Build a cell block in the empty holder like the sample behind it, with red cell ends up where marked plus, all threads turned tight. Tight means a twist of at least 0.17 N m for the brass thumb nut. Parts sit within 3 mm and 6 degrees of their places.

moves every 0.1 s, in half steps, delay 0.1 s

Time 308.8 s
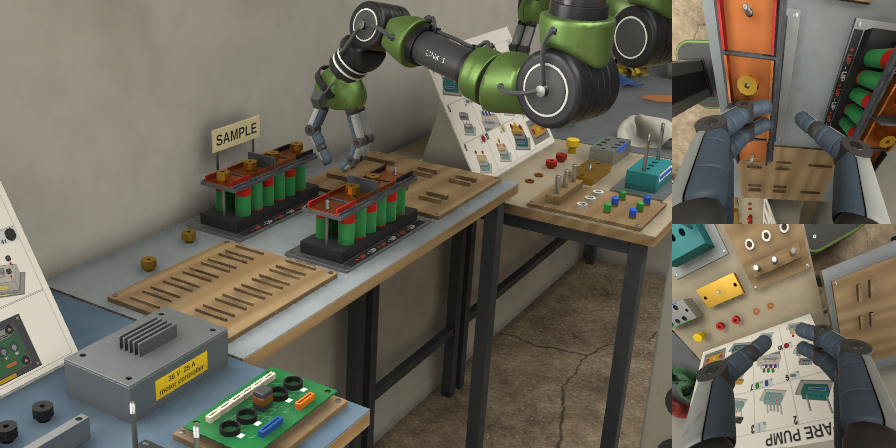C521 R601597730500600499424499435027t500478645i512521646m488521647e632566649 L501616629499600499415500552026t500522644i512478646m488479646e576566556

L374498474499466502500t500502501
L374496474499466502500
L374496474501468503500t500501500
L375498475502470501500
L375498475502470501500t500501500i500499500m500499500
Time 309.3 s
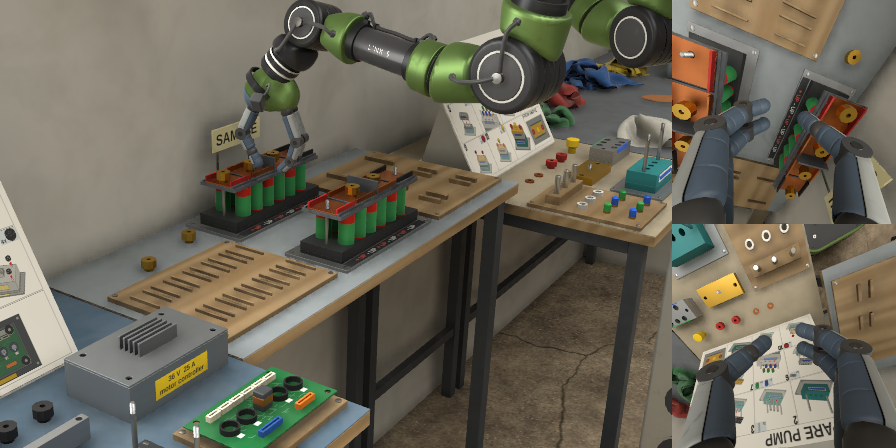C521 R601597730500600499424499435027t500478645i512521646m488521647e632566649 L474616624499600499405500530030t500524646i512477647m488477647e562564567

L375498475502470501500
L380506475502472501500
L392524477502478501500
L415550480502484501500
L442578485
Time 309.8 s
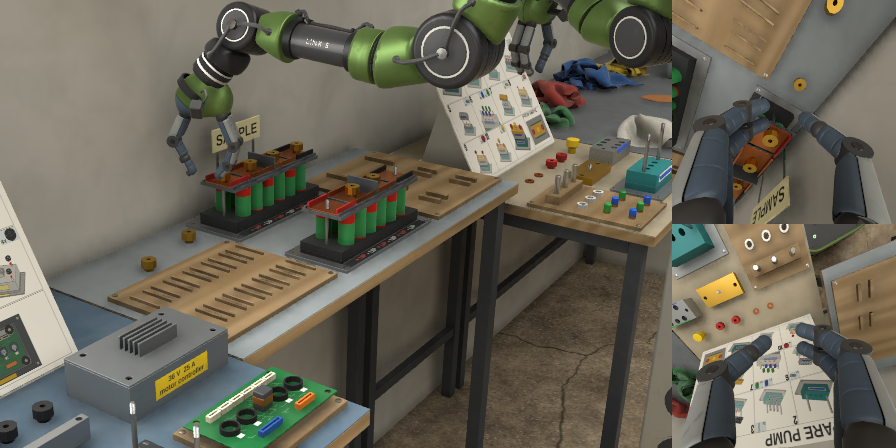C521 R601597730500600499424499435027t500478645i512521646m488521647e632566649 L451617619500600500401500512032t500525646i512476647m488477647e543558575

L466588491
L487582495499498502500
L496562498
L501540498
L503520499
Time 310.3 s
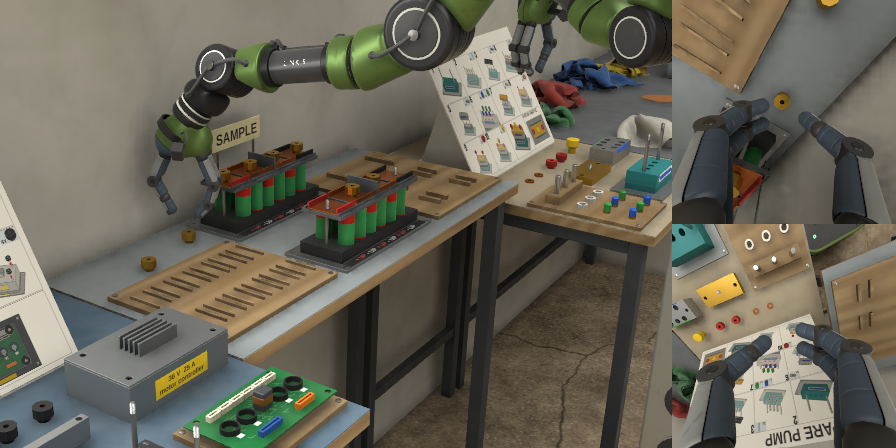C521 R601597730500600499424499435027t500478645i512521646m488521647e632566649 L442634618500600500400500507032t500525646i512476647m488476647e534553578

hold
hold
hold
L501502498
L502506496
L502514496503498499500
